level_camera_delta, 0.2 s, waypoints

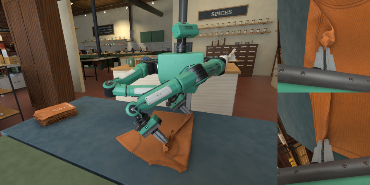R 300 431 868, 68 68 -26, -64 73 24, 3. L 99 426 580, 68 69 -25, -64 73 24, 3. Base. Camera 459, -2 30 95, 100 5 0

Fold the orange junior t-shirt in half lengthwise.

R501503501500500498501 L499506501499500498501 B500500500
